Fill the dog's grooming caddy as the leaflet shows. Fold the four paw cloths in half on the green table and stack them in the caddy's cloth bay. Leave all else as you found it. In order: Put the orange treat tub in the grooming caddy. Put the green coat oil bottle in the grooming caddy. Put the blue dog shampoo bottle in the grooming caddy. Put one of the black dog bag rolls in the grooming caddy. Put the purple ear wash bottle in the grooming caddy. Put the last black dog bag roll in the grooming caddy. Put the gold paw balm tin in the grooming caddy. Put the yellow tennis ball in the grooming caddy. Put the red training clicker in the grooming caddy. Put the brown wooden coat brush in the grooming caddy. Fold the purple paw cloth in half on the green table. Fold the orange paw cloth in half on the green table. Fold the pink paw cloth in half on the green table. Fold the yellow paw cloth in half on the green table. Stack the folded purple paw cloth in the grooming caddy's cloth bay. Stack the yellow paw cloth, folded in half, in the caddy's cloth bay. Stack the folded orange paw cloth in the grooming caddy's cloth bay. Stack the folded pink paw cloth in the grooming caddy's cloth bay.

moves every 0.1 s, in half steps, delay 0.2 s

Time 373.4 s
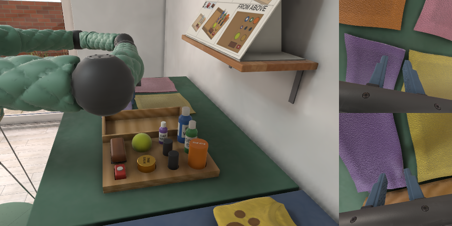C526 R458602483500600499598500520037e470536360 L449602527501600500598499521036e356559615

R440498569 L438496567
R440498569501496502505 L437498568501496502505e409490525
R440496569 L436498567e411484521
R440496569502498499505 L436496567500498500505
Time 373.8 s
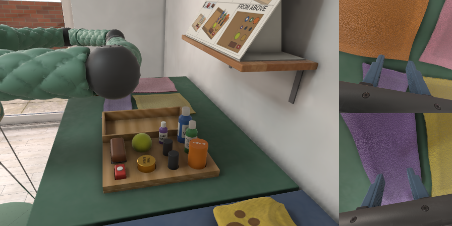C526 R447601496500600499598500521042e470535373 L437601540501600500598499522041e341558621

R438498567502498499500 L436496567500498500500
R438496570502496499504 L435494570500496500505
R438498570e484506591 L434498568
R440500569500498500503e482504587 L436500567500498500503
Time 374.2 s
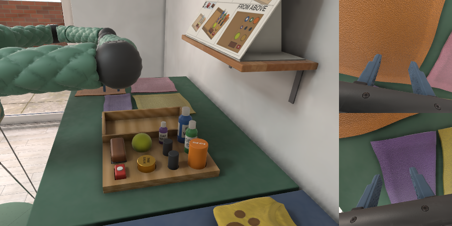C526 R435601512500600500597500523052e469536390 L425601555501600500597500524051e320554625

R444508561e480510581 L441506561
R452520554503498501500e481522571 L449518554503498501500
R464532540 L462532541
R473540529 L472540530
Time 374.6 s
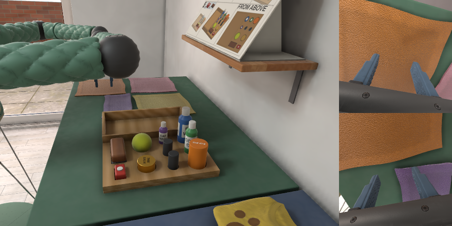C526 R422602528500600499597500525059e465537411 L410602571501600500597499525059e296550626

R483538518500500500500 L482536516
R489528512 L488528510
R492518505 L490518506
R494510502 L493510504
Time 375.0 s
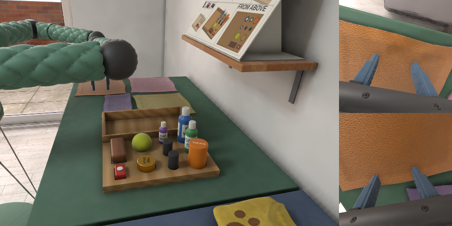C526 R417610534500600500597500526059e464541417 L406610576500600501597499526059e290550625

R496504500
hold
hold
hold
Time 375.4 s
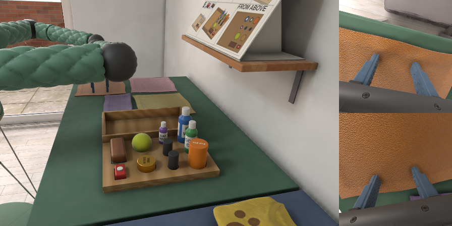C526 R416613535500600500597500526059e463542419 L404613578500600501597499526059e288550625

R499498498 L498498497
R499500498 L498500497
R499504498 L499502498
R499504498 L499504498
R499504498 L499504498
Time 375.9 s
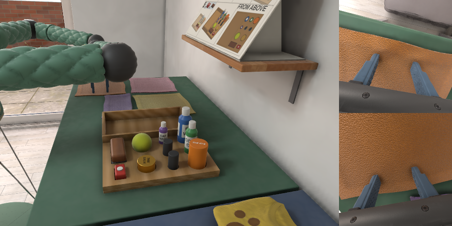C526 R416613535500600500597500526059e463543419 L404613578500600501597499526059e288550625

L499504498
R501504497
hold
R501504497500500500490 L499504498500500500490
L499502498
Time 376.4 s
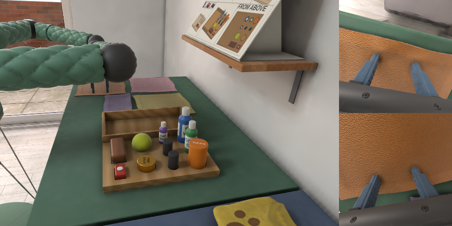C526 R416614535500600500597500526059e463543419 L404614578500600501597500526059e288550625

hold
hold
hold
R498502497
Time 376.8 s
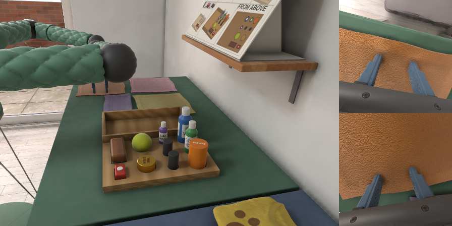C526 R416614535500600500597500526050e463543419 L404614578500600501597500526051e288550625

R498502497500500500490 L499502498500500500490
hold
R498504497 L499502498500500500497
hold
hold
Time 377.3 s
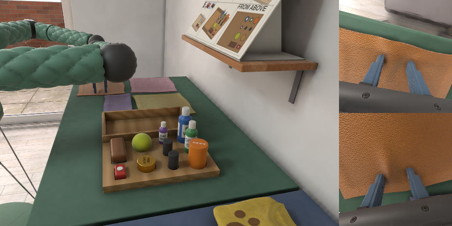C526 R416614535500600501597500526042e463543419 L404614578500600500597500526040e288550625

hold
R499502498500500500490 L499502498500500500490
R499504498500500500490
R498504497500500500497
hold
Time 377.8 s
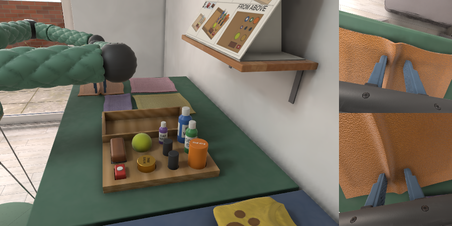C526 R416614535500600501597500526033e463543419 L404614578500600500597500526032e288550625

R499504498500500500490 L498502497500500500490
L498502497500500500490
R498504497500500500497 L499504498500500500497
hold
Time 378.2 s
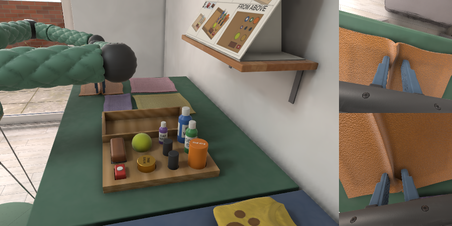C526 R416614535500600500597500526023e463543419 L404614578500600500597500526023e288550625

L499502498
hold
R498502497500500500490 L498502497500500500490
hold
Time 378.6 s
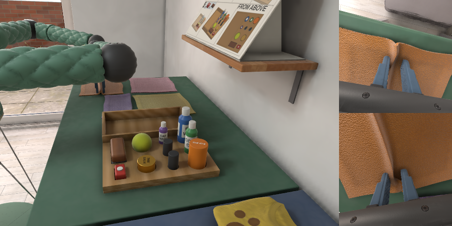C526 R416614535500600501597500526021e463543419 L404614578500600500597500526021e288550625

R501504497500500500497 L499502498500500500497
hold
R501504497500500500494 L499504498502500499494
R501504497500500500494 L499504498502500499494
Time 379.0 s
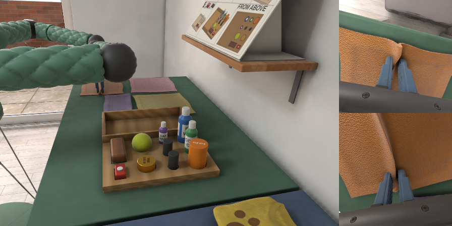C526 R416614535500600501597500526012e463543419 L404614578500600500597500526012e288550625

hold
L502502499
hold
hold
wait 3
